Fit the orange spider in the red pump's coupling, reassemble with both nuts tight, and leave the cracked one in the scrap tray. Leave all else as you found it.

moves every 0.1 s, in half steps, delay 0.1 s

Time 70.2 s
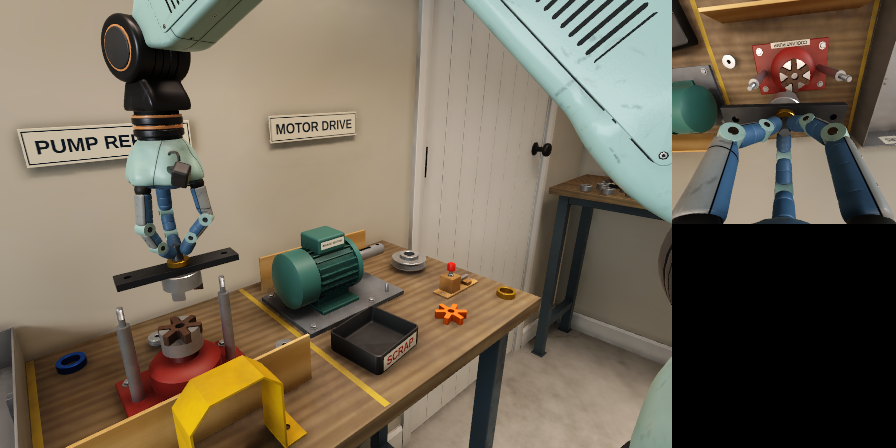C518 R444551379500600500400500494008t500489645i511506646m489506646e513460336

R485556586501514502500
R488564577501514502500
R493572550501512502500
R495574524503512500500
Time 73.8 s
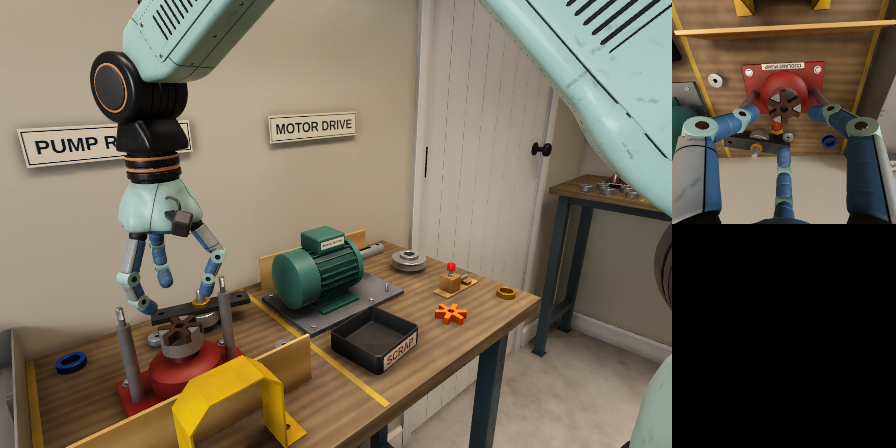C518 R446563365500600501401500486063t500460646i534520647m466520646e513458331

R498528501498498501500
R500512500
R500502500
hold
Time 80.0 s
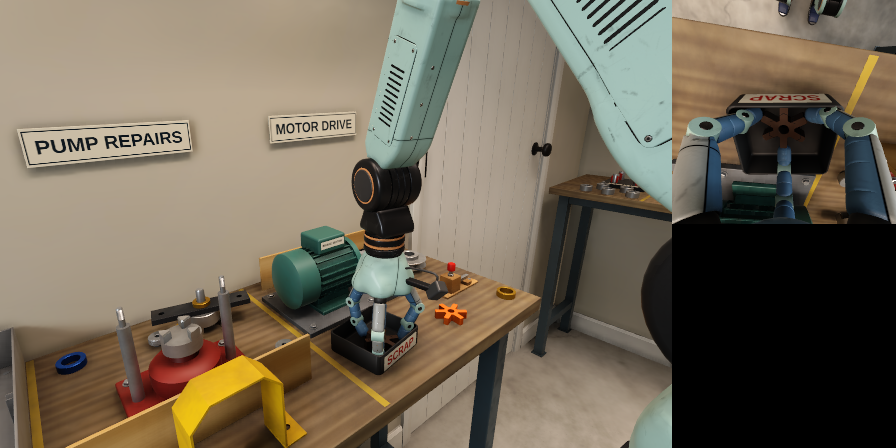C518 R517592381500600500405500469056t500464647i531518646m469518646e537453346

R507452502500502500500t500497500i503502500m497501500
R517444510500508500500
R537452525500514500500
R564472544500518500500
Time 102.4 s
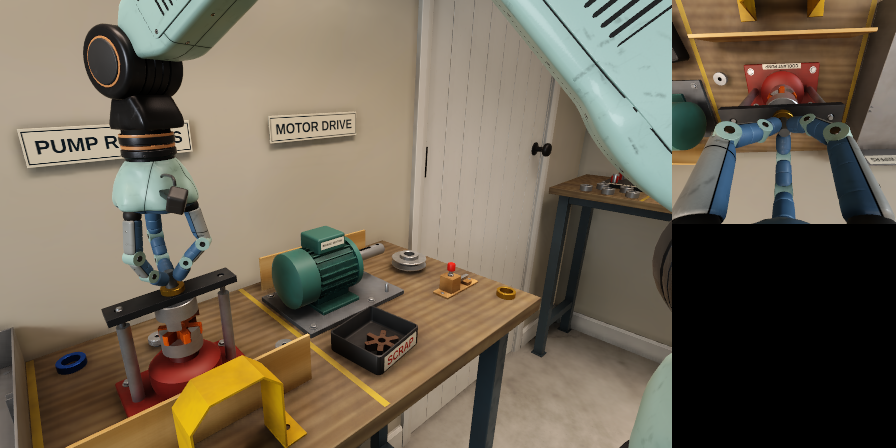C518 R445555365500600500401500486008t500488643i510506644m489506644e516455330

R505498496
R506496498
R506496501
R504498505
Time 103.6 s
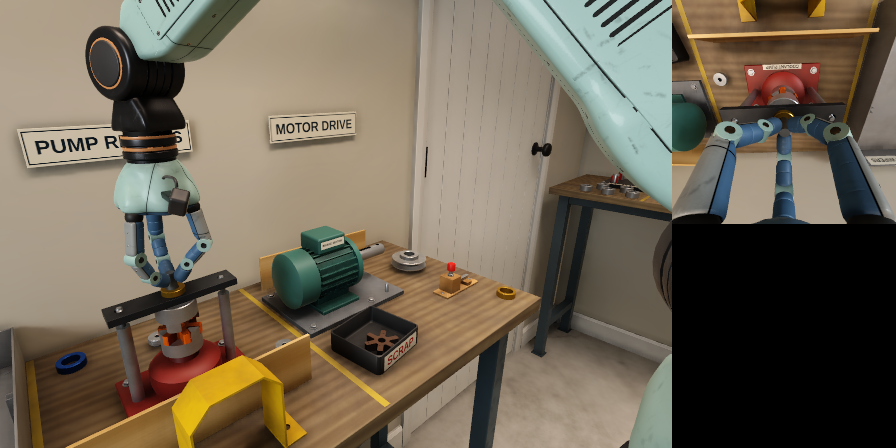C518 R446555365500600500401500486008t500489643i511506644m489506644e516455330

R500510500
R500510500
R500508500
R500506500
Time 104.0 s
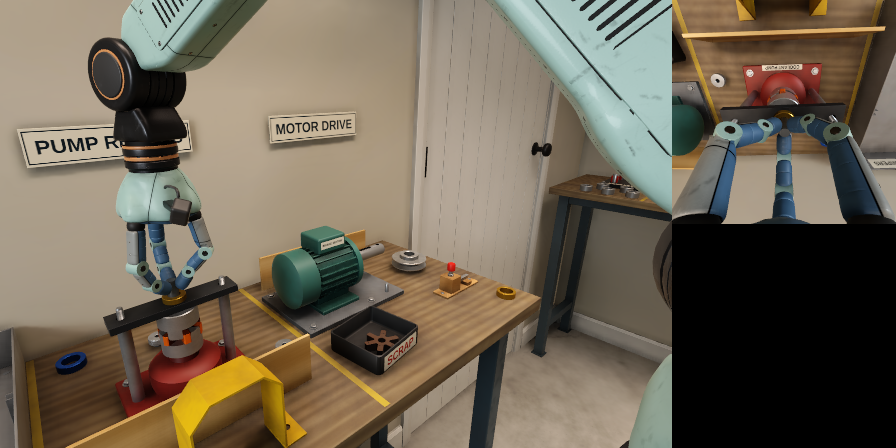C518 R446558365500600500401500486008t500489643i511506644m489506644e515456330

R500508500
R502506499
hold
R499500498
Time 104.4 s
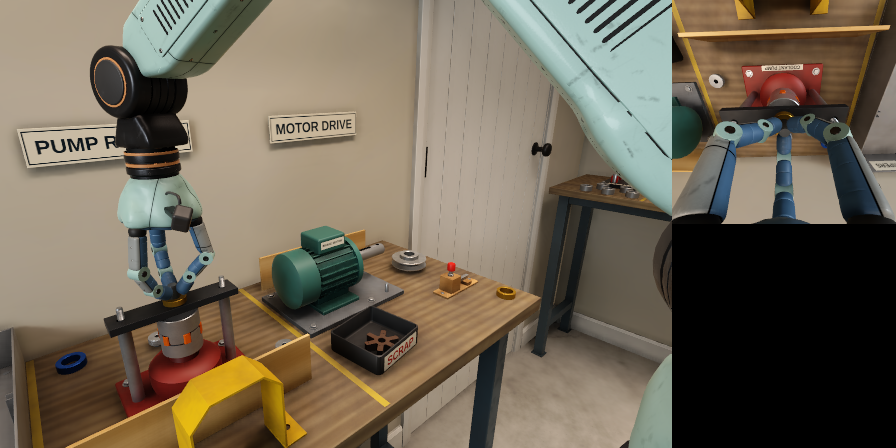C518 R446560365500600500401500486008t500489643i510506644m489506644e515456331

hold
hold
R502500499t500509495i484493490m516493490
Rt500501499i498499499m502499499
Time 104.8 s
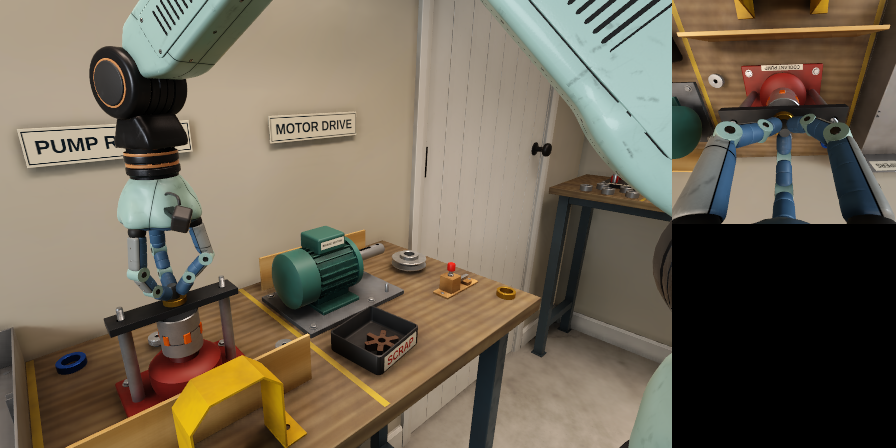C518 R446560365500600500401500486008t500489643i510506644m489506644e515457331

Rt500498500i502501500m499501500
Rt500498500m499501500
hold
hold
R500492500
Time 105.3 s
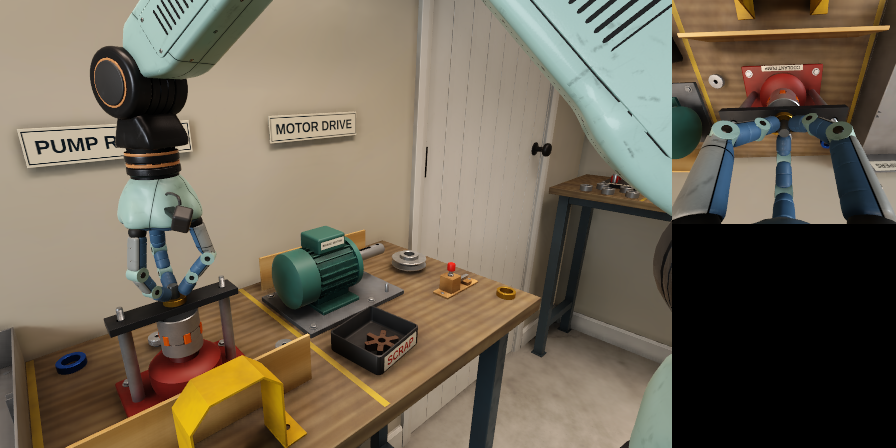C518 R446560365500600500401500486014t500486644i513507644m486508644e515456331

R500476500
R495462504500494500500t500492501i507504501m493504500
R486462515500484500500t500490502i509505502m491505501
R473482531500474500500t500490502i509505502m492505502
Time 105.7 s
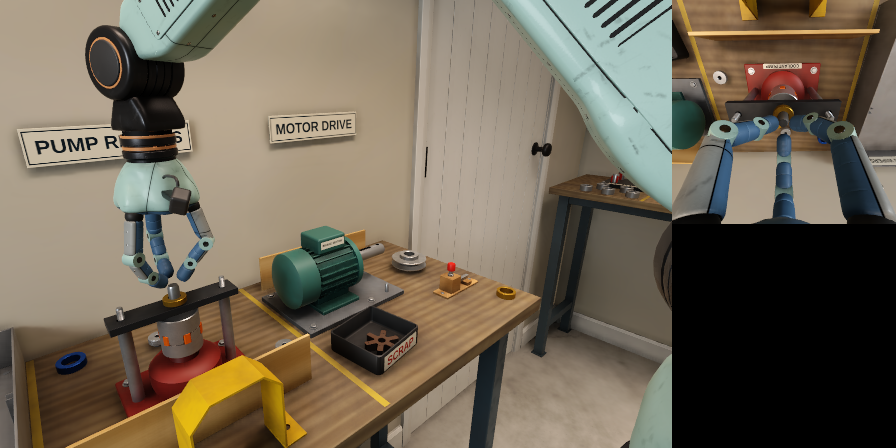C518 R445554365500600500401500483020t500482644i515509644m484509644e516455330

R455514549500468500500t500494502m495503502
R446538561501466502500i503502501
R444550562501466502500t500498501i502501501
R446554561501466502500
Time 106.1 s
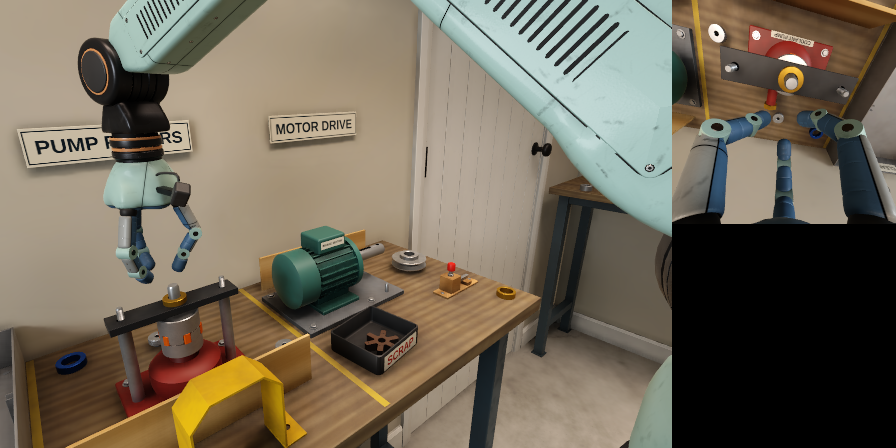C518 R435558376500600500408500460036t500474646i522513646m478513646e508464335

R451562555501466502500
R459572546501464502500
R473582531501464502500
R483586518503466500500
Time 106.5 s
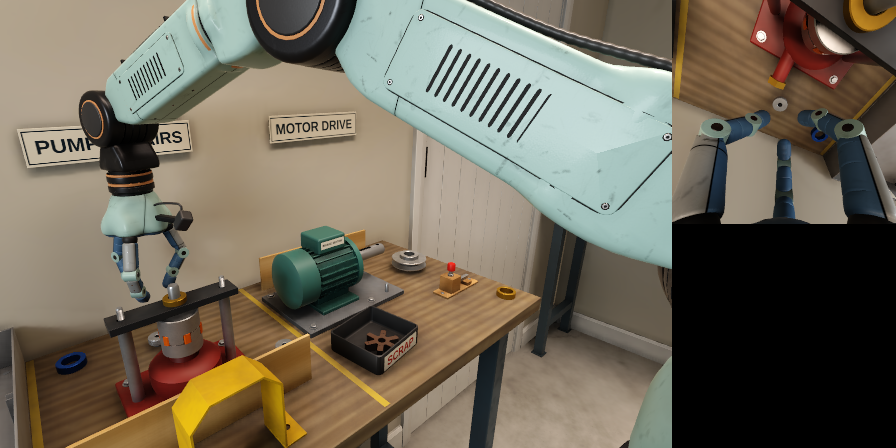C518 R426572387500600499422500437037t500473647i523513647m477513646e498482344

R493578508503472500500
R498560501501480502500
R502542499
R500524500501498502500
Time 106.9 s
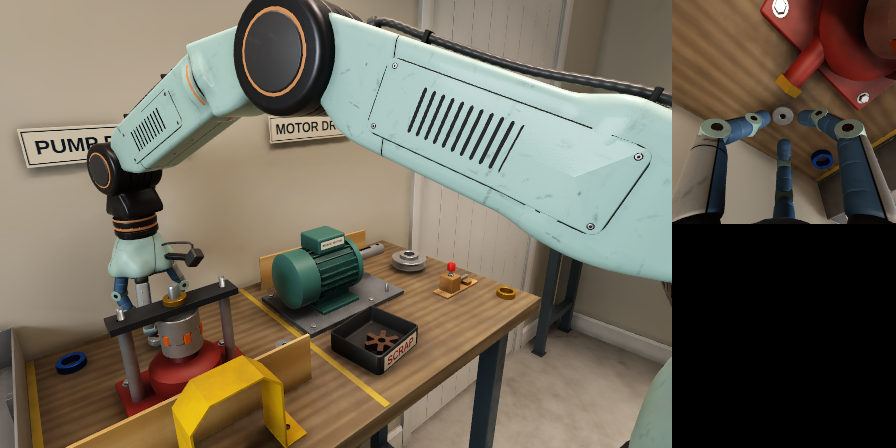C518 R424587389500600500435500424037t500473647i523513647m477513646e493493347

R500512500
hold
hold
hold
hold
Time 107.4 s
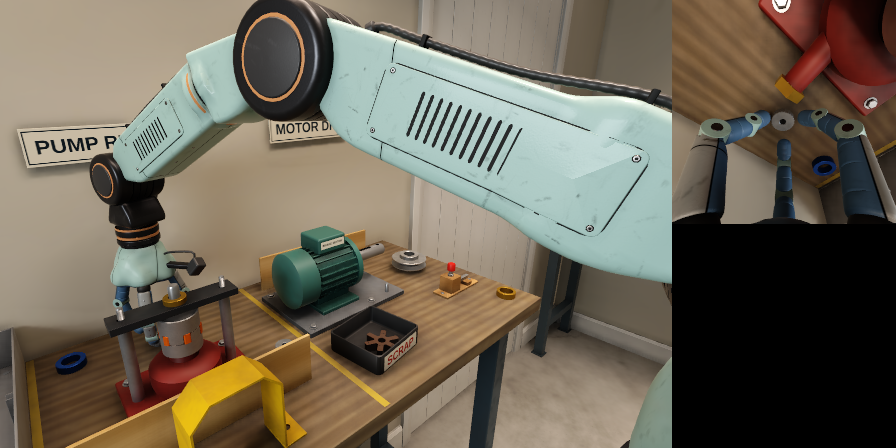C518 R424590389500600500436500423037t500473647i523513647m477513646e493494347

R501508502
R502518503t500505500i496497500m504498500
R501522502
R498520501t500505500i495497500m504498500
R500512500t500501500i498499500m501499500
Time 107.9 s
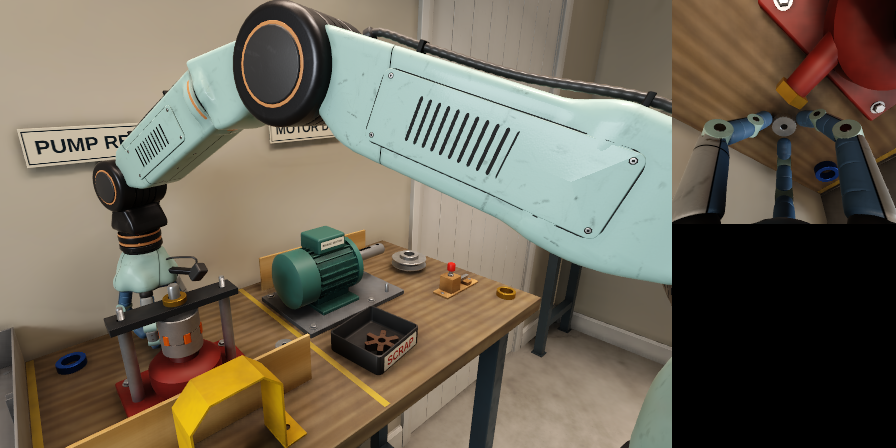C518 R425593389500600500436500423031t500477647i521512647m480512647e492495347

Rt500506498i492496497m508495497
Rt500512495i485491492m515491493
Rt500516492i480489488m519489489
Rm519489489
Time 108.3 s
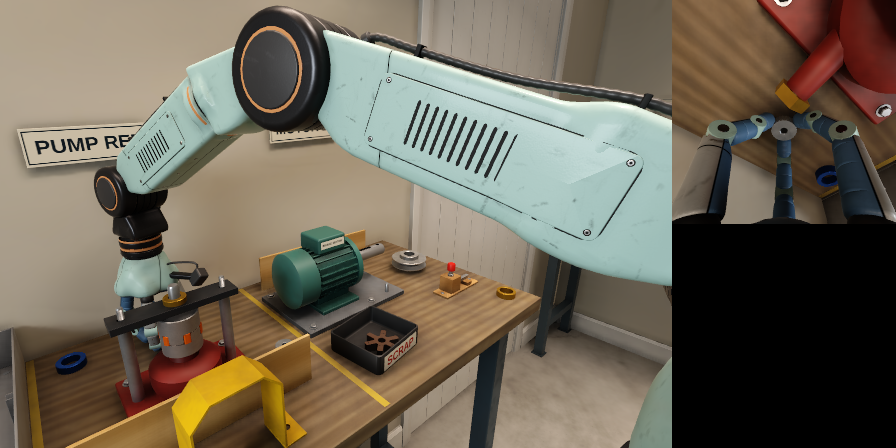C518 R425595389500600500436500423025t500480646i518510646m482510646e492496348

Rt500515493
R500496500t500515493i481489489m519489489
R500480500i480489489
R500460500t500516492i480489488m520488488
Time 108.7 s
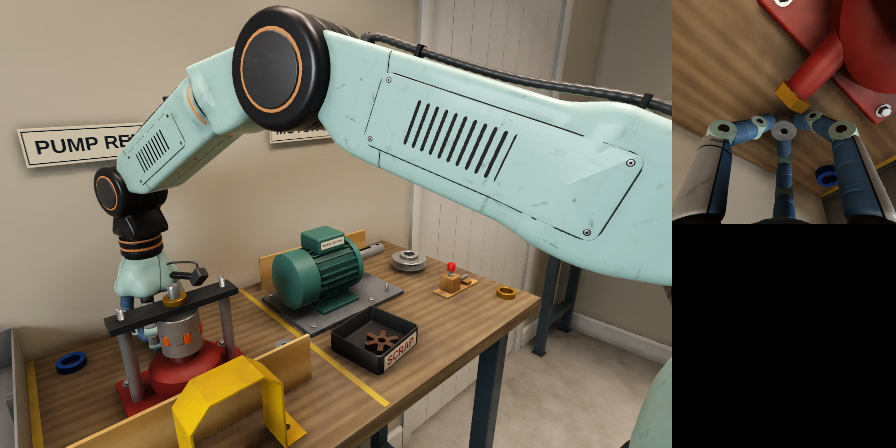C518 R425595389500600500436500423023t500481646i517510646m483510646e492496348

R500436500
R499416498500498500500i479488488
R503408490500486500500
R506408478499470498500
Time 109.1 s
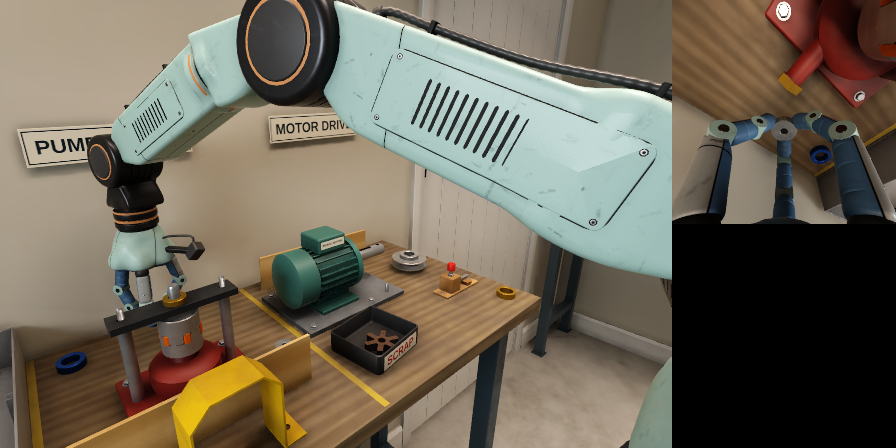C518 R424581389500600500436500423023t500481646i517510646m483510646e495489346

R510414460499444498500
R514426442500420500500
R518440434500408500500
R518452431500404500500
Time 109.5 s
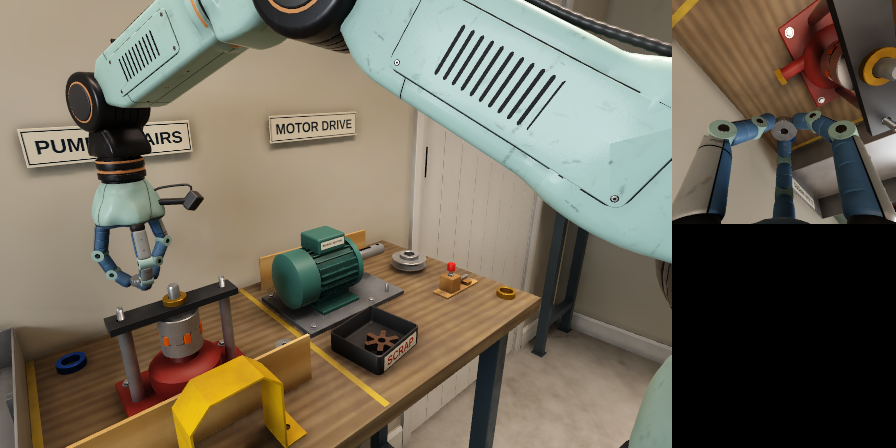C518 R427563381500600500472500404023t500481646i517509646m483510646e500476340

R518460431500402500500
R518464431500404500500
R516468432500404500500
R516474438500410500500
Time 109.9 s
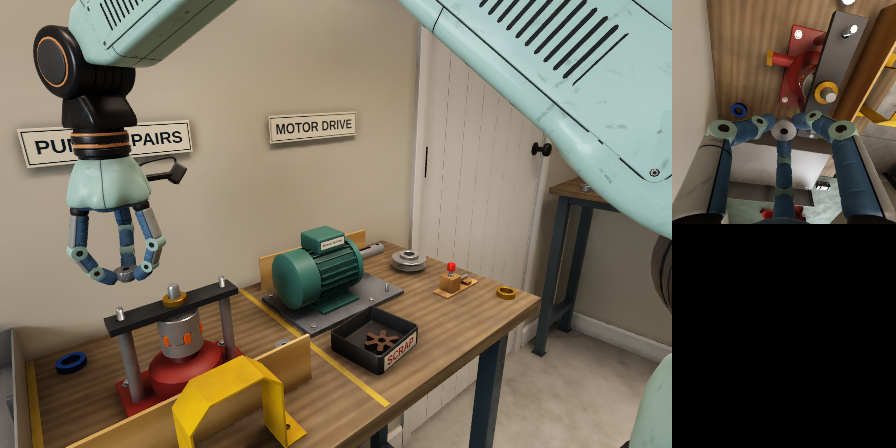C518 R430554368500600500535500406023t500481646i517509646m483510646e506464332

R512498456500438500500
R506522475500464500500
R502530489499484498500
R500526497499496498500
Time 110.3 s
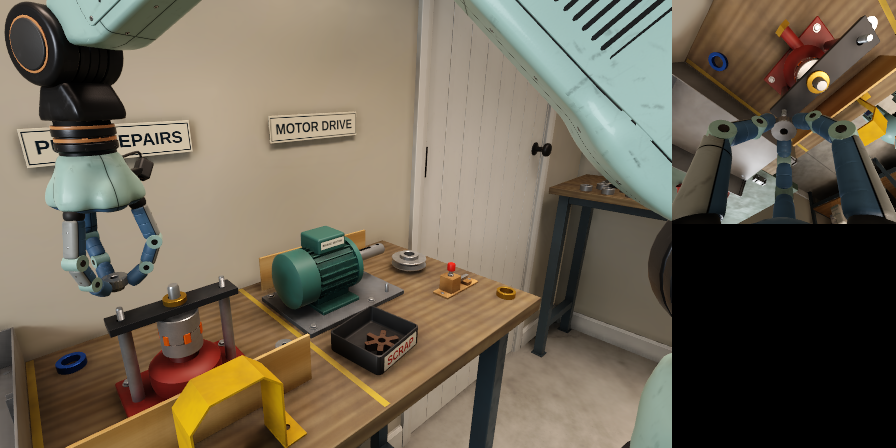C518 R433553355500600500581500442023t500481646i517509646m483510646e509459327

R501516502
hold
R500500500
hold
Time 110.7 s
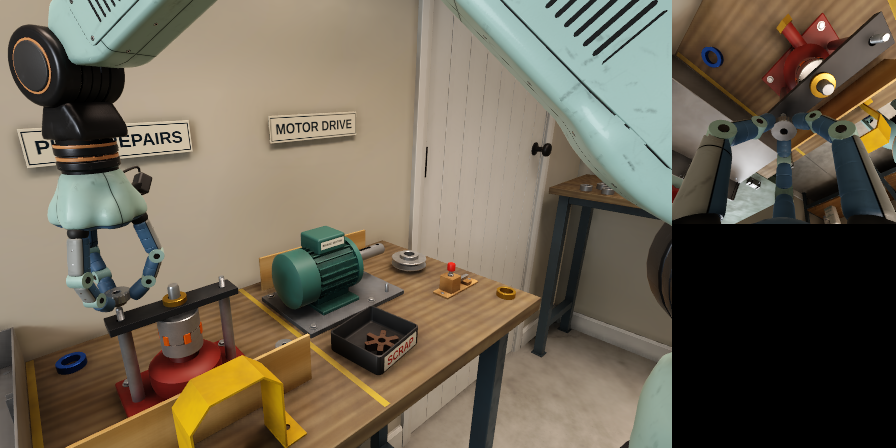C518 R433556355500600500582500443023t500481646i517509646m483510646e508460327

hold
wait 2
R498502501501500502500
R496504501
R498506501i480489488m521487487
